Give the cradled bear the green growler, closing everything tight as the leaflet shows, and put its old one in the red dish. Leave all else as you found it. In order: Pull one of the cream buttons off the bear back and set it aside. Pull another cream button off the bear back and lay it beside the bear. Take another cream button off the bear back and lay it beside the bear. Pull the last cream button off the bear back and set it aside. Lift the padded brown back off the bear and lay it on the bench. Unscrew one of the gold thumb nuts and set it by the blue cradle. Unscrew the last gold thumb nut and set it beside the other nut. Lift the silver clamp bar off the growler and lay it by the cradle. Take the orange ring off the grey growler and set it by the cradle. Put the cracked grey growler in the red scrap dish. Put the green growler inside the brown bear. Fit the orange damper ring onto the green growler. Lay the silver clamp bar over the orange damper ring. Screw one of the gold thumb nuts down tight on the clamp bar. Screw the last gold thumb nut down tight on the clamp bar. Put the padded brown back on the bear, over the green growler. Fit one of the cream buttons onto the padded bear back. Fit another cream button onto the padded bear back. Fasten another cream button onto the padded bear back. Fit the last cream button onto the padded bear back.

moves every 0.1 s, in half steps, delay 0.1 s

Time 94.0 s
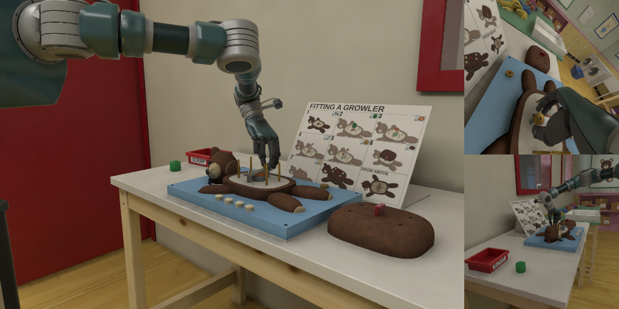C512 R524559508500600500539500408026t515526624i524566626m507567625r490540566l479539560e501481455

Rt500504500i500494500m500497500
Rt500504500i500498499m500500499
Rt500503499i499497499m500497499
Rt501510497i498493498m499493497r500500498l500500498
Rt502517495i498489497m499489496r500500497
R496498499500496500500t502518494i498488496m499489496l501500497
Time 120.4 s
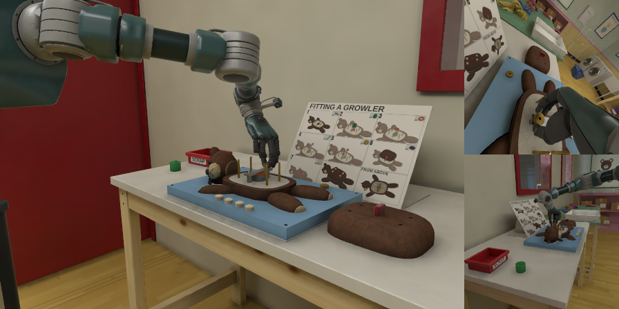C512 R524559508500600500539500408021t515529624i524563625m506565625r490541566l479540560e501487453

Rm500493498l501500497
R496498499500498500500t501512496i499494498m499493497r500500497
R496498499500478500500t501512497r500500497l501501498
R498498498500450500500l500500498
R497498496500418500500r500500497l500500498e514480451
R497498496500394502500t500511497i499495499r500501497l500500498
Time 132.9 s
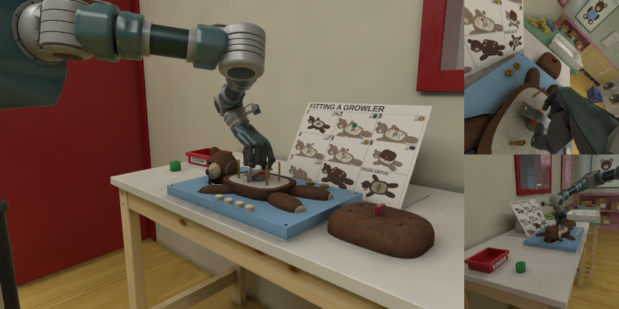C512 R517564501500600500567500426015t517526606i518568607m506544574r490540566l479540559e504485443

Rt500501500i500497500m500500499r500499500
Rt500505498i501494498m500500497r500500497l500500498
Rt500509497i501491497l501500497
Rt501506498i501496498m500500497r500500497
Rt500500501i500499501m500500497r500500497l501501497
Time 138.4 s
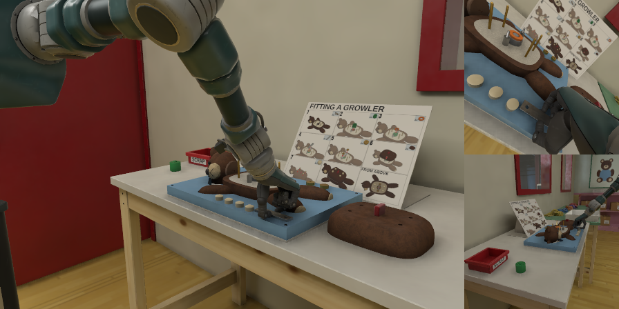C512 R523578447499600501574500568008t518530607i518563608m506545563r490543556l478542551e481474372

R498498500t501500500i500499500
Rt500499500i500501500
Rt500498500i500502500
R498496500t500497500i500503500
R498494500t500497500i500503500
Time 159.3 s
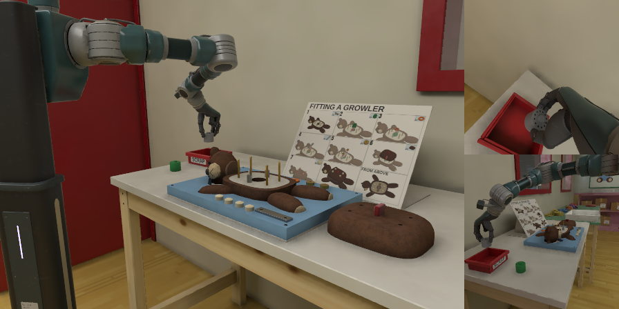C512 R473554628500600500572500570037t516519624i523571625m507571625r490543556l478541551e490478538

R498528498
Rt500511498
hold
hold
hold
R498526498497500496500
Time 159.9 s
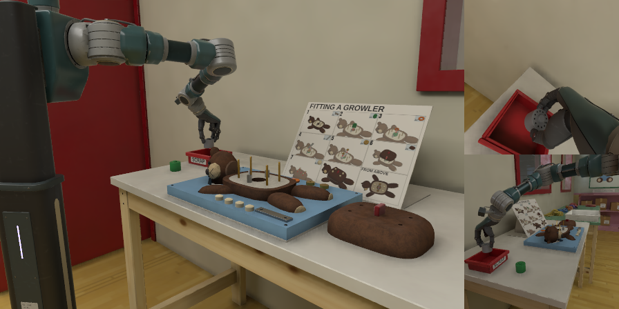C512 R473559628500600500572500570038t516519624i523571626m507572626r490543556l478541551e489481539

R496554501497500494500e482520526
R496568501497500494500e480524526
R498558500
R497544496
R499528496i500494499
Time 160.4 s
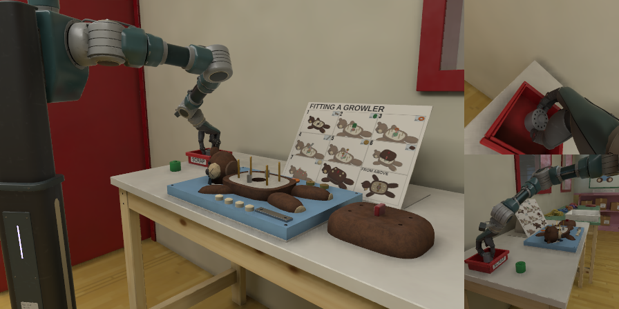C512 R473573629503600498572499570038t516519624i523571626m507572626r490543556l478541551e486485544

R498514498
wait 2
R498500498t500509499i499495499
R498498498t500503500i500498500m500498500
Rt500499500i500501500m500501500
Rt500499500i500502500m500502500
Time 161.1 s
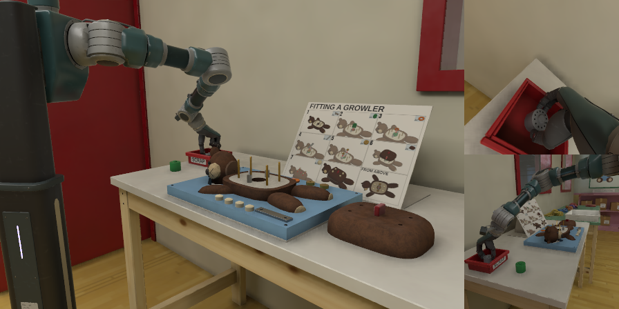C512 R473575629503600498572499570039t515517625i524571626m507572626r490543556l478541551e485487544

R498496498t500499500i500502500m500502500
R498492498t500498500i500503500m500503500
R498478498t500495500i500507500m500507500r500499501l500499501
R497462496t500493500i500509500m500509500r500497503l501498503
R495448495t500496500r500498506l501498505
R492444491500500502500t500499500m500503500l500500504
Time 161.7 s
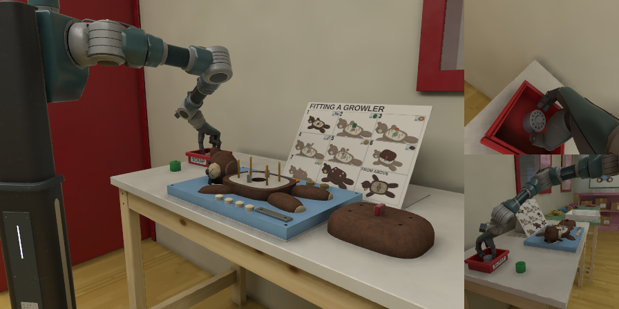C512 R472571629503600498572499570052t515512625i524579626m507580626r490541557l478540552e486486543

R480452477r500500503l500500503e513478483
R465464464502502502500r500500502e512478486
R443480441m500500499r500500502l500500502
R428490426500504502500r500500502
R417494413r500500502l501500502
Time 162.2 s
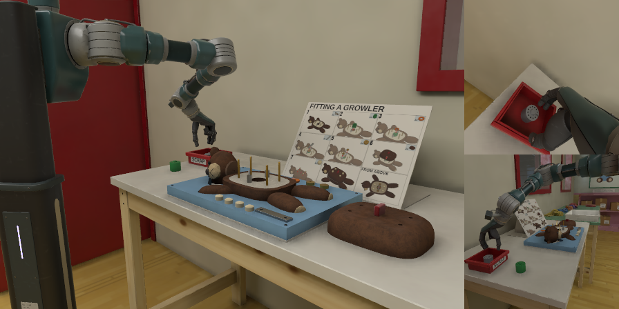C512 R465561621502600500572499569056t515511625i524582626m507583626r490540563l478539557e490480539

R415498410500504502500r500500502l501500501
R419504413r500500502e498510500
R430508425500504502500l500500501e493514507
R453520452e494514509
R475532474
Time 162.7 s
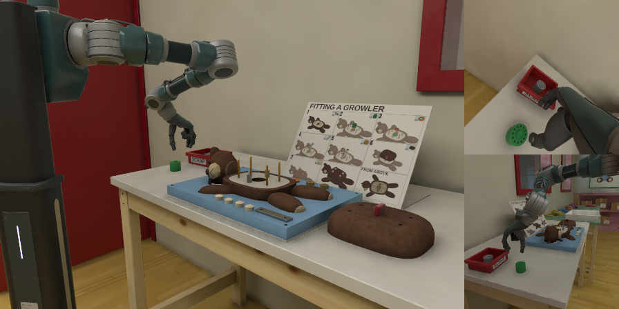C512 R445561599500600501574499567056t515511625i524582626m507583625r490540566l479540559e490483537

R490524490
hold
hold
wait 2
R498498500
hold
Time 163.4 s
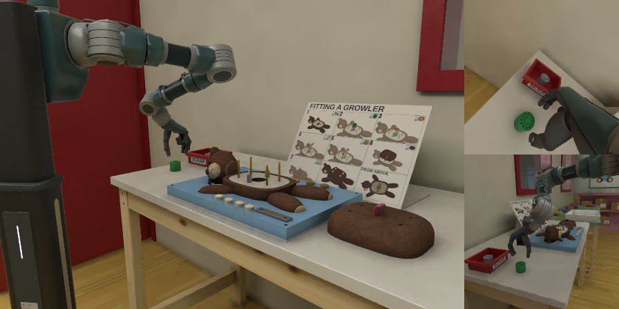C512 R442566596500600500575500566056t515511625i524582626m507583625r490540566l479539560e489486538

R498498500
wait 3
R490516502
R485532505
R485540505
R490536502
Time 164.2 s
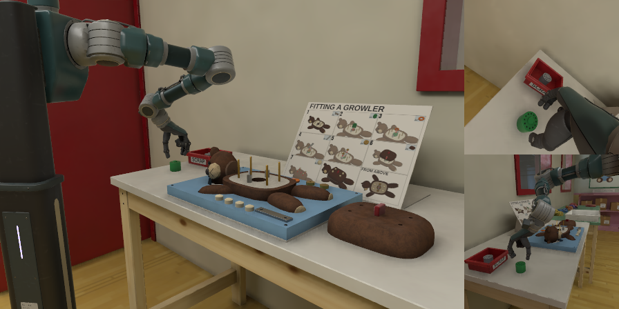C512 R441569597500600500575500566056t515511625i524582626m507583625r490540566l479539560e488488540

R494532499
R496524499
R498514498
hold
hold
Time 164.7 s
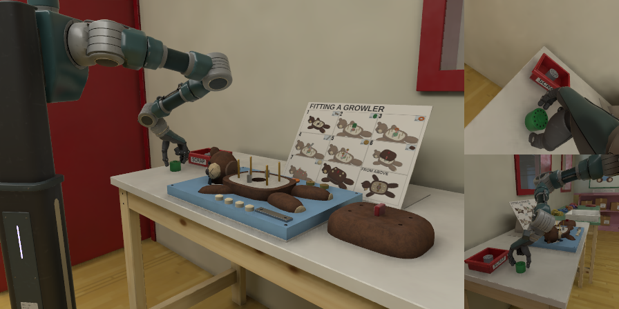C512 R440576598500600500575500566056t515511625i524582626m507583625r490540566l479539560e486492542

hold
Rt500505500i500495500m500495500
hold
Rt500505500i500495500m500495500
Rt500504500i500494500m500495500
Rt500504500i500494500m500495500
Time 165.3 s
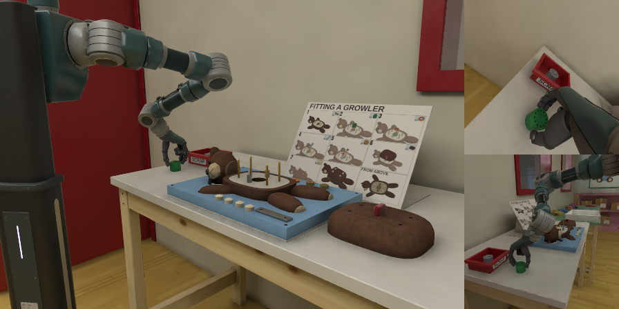C512 R440576598500600500575500566046t515516625i524577626m507577625r490540566l479539560e486492542

Rt500504500i500494500m500495500
Rt500504500i500494500m500495500
Rt500501500i499498500m499500500
Rt500507499i499497499m499498499r500500499l500500499
Rt501513497i499495498m500496498r500500497l500500497
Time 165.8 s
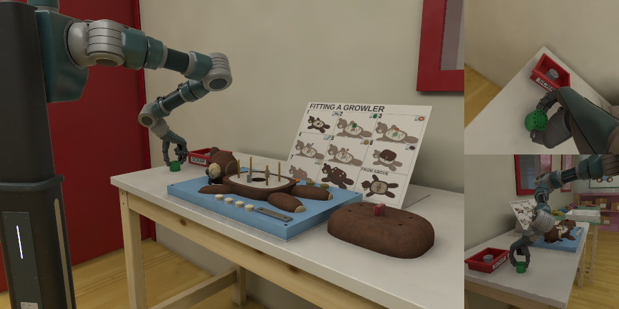C512 R440576598500600500575500566040t515518625i524571626m506573625r490540566l479539560e486492542

Rt501516497i499493498m500494498l501500497
Rr500500497
R498490498i499491498m500493498r500500497l501501498
R498476498l501500498e504484499
R500456498r500500497l500500498e509474494
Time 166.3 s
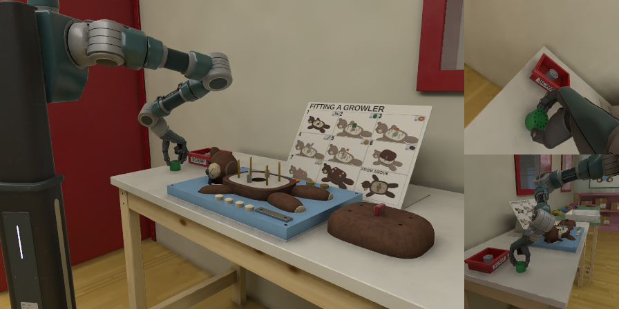C512 R440575598500600500575500567037t515520624i524571625m506573625r490540562l479540556e486492542

R506436497500504500500t501515497r500500497l500500498e514468487
R515424495500510500500e519464480
R528422495500520498500r500501497l500501498
R543426492500528498500
R557432492500532500500
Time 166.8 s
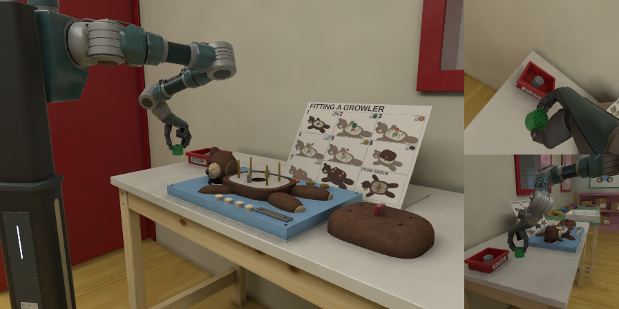C512 R444558597500600500581500559037t515520624i524571625m506572625r490540558l479541553e489483539

R571440487500534500500r500501499l500501499
R585444485500538498500
R591446486500540498500e523474449
R589448488500538500500r499501499l500500499e520474452
R575456489500532500500
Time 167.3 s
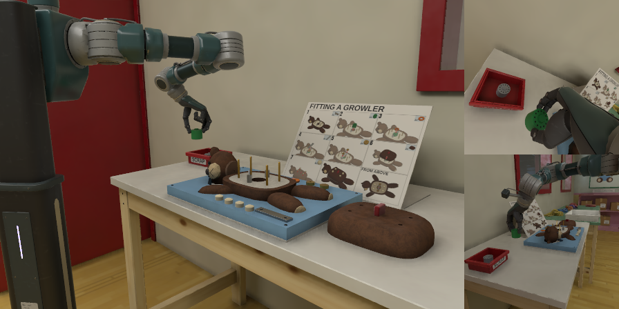C512 R466543594500600501596500529037t515520624i524571625m506572625r490541557l478542551e496477527

R557468490498524498500
R535480492500516498500
R513490496
hold
hold
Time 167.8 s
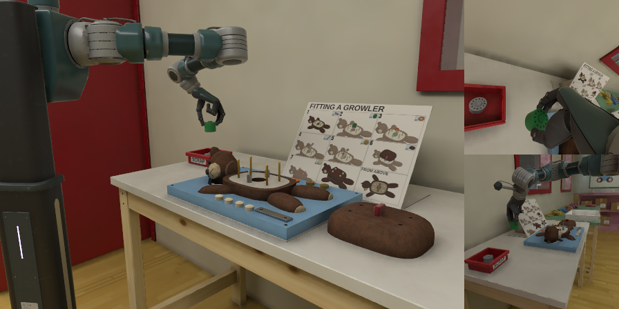C512 R477537592500600500599500513037t515520624i524571625m506572625r490542556l478542551e498474520

hold
B497499496
B488495485
R499498496 B476490468
B463486452
B454483439
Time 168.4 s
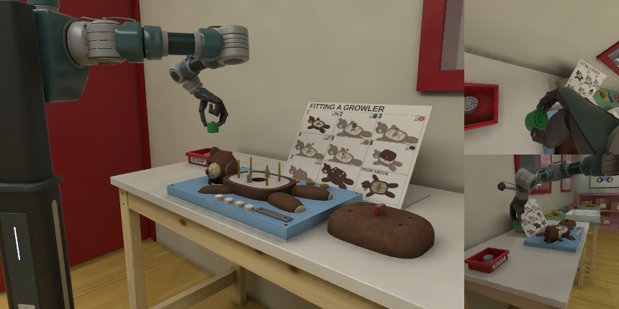C512 R482537584500600500600500509037t515520624i524571625m506572625r490542556l478542551e500474510

B447482432
B445481429
B446482431
B452483437
B459486447
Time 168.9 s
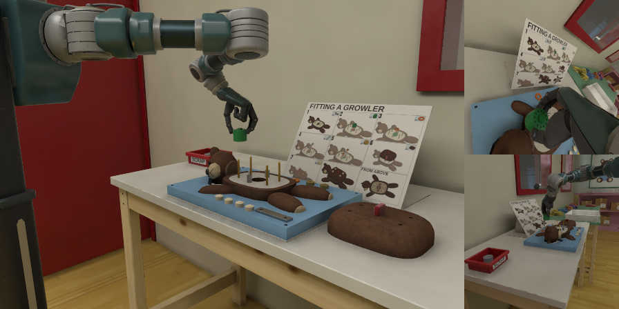C512 R507537526500600500599500485037t515520624i524571625m506572625r490542556l478542551e506474451

B470489460
B482494476
hold
R499502506498500500500
hold
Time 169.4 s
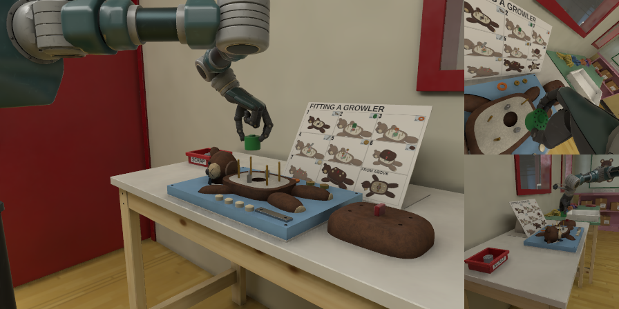C512 R513536494500600501596500473037t515520624i524571625m506572625r490542556l478542551e503474421

R500500500
hold
hold
hold
hold
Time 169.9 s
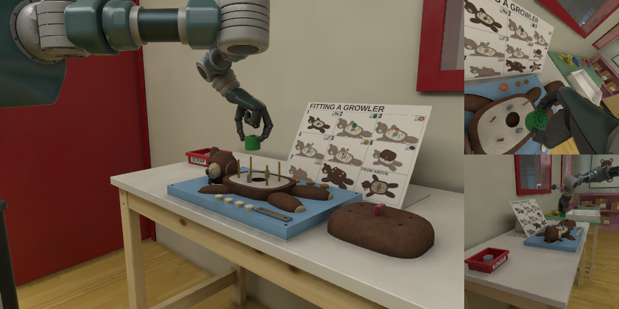C512 R513537495500600500596500473037t515520624i524571625m506572625r490542556l478542551e504474421

R504500511500512500500
R511504518500524500500
R512512522500532498500
R509522517500534498500
R506536511500542498500
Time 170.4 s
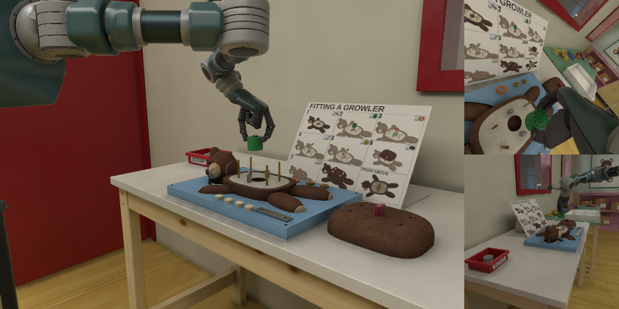C512 R515538499500600500591500460037t515520624i524571625m506572625r490542556l478542551e504475428

R506548509500548500500
R505556507500544500500
R503558508500536498500e495524540
R500554502500522498500e495522529
R498544500e497516515
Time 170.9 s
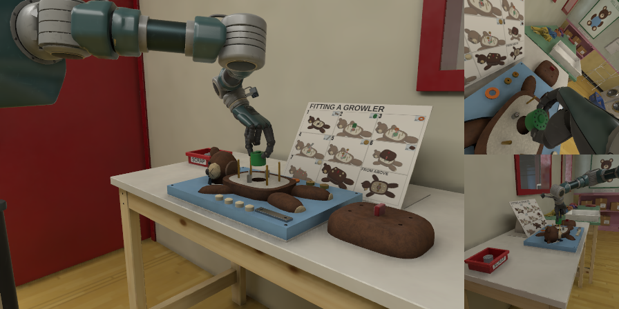C512 R517551501500600500570500429037t515520624i524571625m506572625r490542556l478542551e503481440

R498524498
R496506499
hold
hold
R498510500501500504500
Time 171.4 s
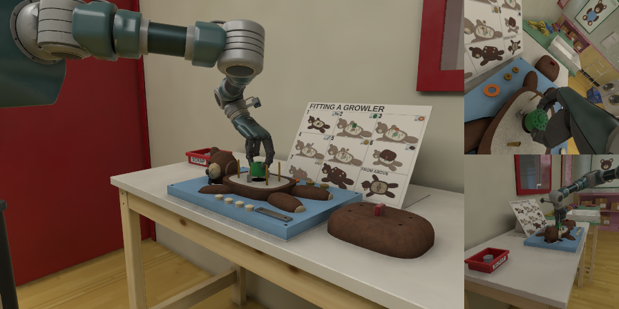C512 R517557502500600500567500426037t515520624i524571625m506572625r490542556l478542551e503484442

R500520500499500506500
R498522498
R496518499
R496516499
R498516500
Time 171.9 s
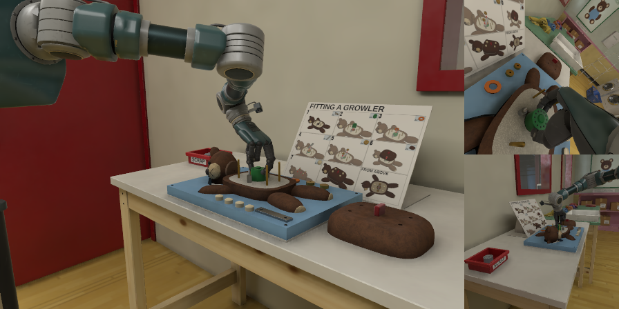C512 R517562502497600499567501426037t515520624i524571625m506572625r490542556l478542551e503485443

R498516500
R498514500
R498508498
hold
hold
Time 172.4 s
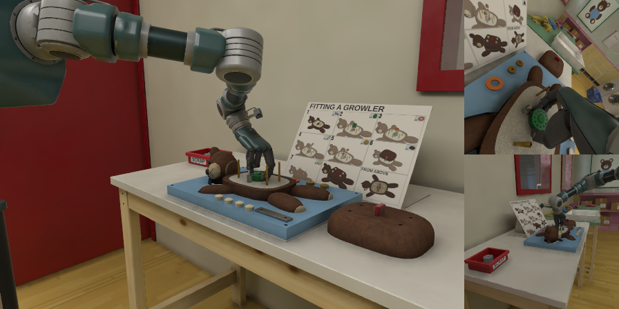C512 R517566502497600499568501426037t515520624i524571625m506572625r490542556l478542551e502487443

hold
Rt500508499i499496500m500497500
Rt501500500i500499500m500499500
Rt500499500i500501500m500501500
R498496498t500498500i500502500m500502500
Rt500498500i500502500m500503500
R498492500t500498500i500503500m500503500
R496482501502500498500t500494500i500508500m500507500r500500503l500499503
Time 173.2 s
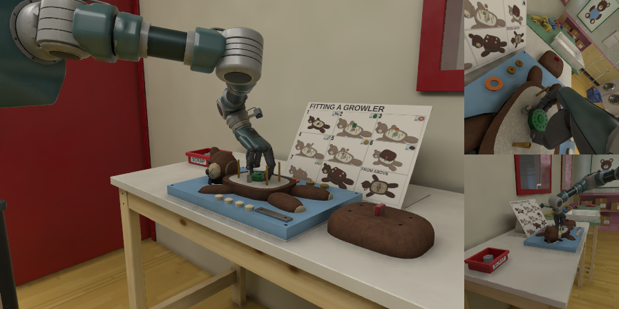C512 R517566502497600499567501426042t515517624i524574626m506575625r490542556l478542551e502487443

R496466501501500496500r500499503
R496442499501500496500r500498507l501498506
R498424500i500502500
R498424500r500500504l500500503e505466493
R496438501r500500502l500500502
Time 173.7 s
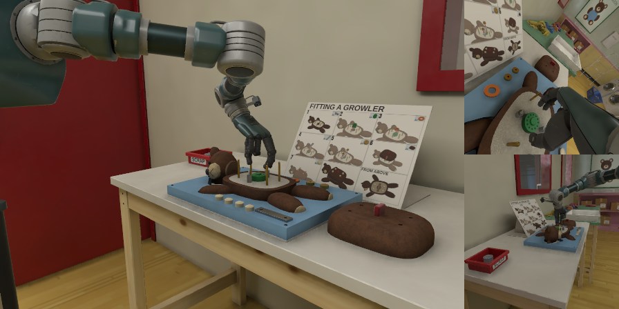C512 R517555502500600500568500426055t515512624i524581626m506582625r490540562l478539557e503483441

R496464499r500500502
R498486498r500500502
Rl501500501
hold
hold
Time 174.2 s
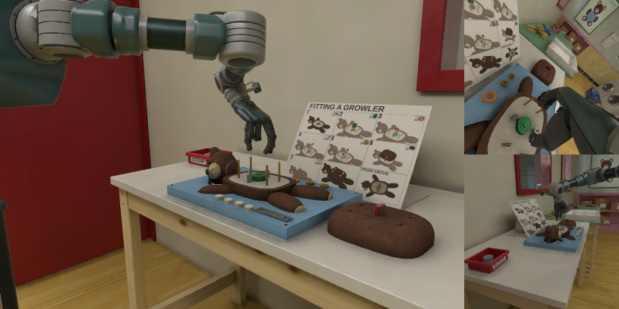C512 R517546502500600500568500426056t515511624i524582626m506582625r490540565l478539559e504479440

Rt500498500i499504500m499496499
Rt500491501i496512501m499482489
Rt500483500i494519500m499468472
Rt500480499i493518498m500469460
Rm502482463
Rt500493498i497504498
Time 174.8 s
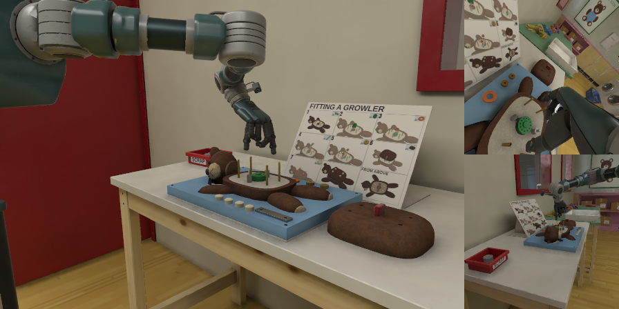C512 R517546502500600500568500426065t515495625i518601625m505550597r490540566l479539559e504479440

hold
Rm500500497
hold
R498498500t500505501i500499500
R514498510500486500500t500513502i500494501
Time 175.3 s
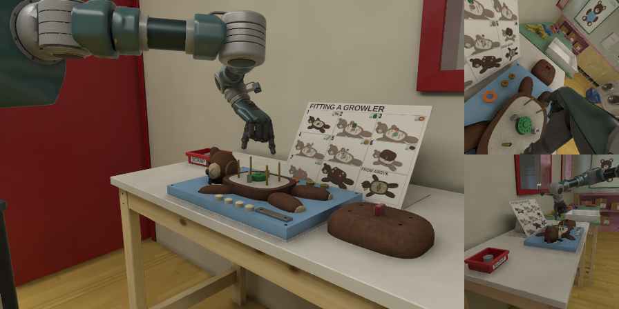C512 R517546502500600500568500426069t515489623i515601625m506544574r490540566l479539559e504479440

R537498524500470500500t501515500i500490500
R564498539500452500500t500515493
R580498549500440500500t500513487i500497498
R577504547500438500500t501511485i500494490
R566514539502442498500t500505491i500489483e501494494
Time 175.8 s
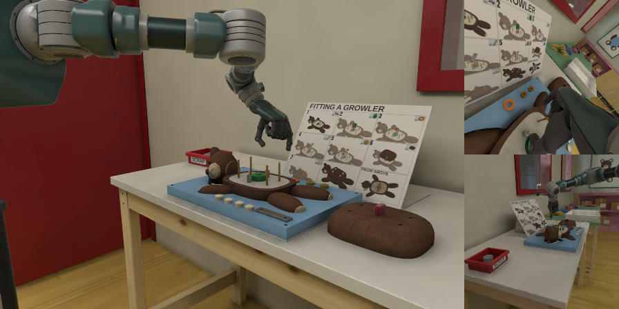C512 R532546511499600499590501456040t515511615i515589625m506544574r490540566l479539559e504478440

R552530531502448498500t500504495i501490484
R541544525502452500500t500503498i500502503
R532564519502458500500t500499500i500504504
R525576514502464500500t500500499i500498495
R514578508502478500500t500503499i501491490m500500499r500500499l500500499
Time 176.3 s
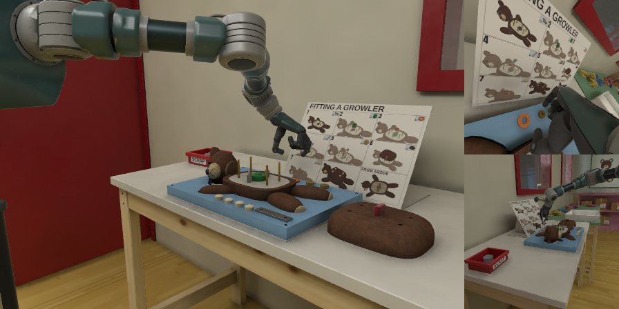C512 R545557518500600499600500497032t516516608i515582615m506544574r490540566l479539559e504480440

R503570504502490500500t500508498i501490492m500500497r500500497l500500497
R496544501t500500499i500500499m500500501r500500501l500500501
R496516499t500497500m500500501
Rr500500502l500500502
hold
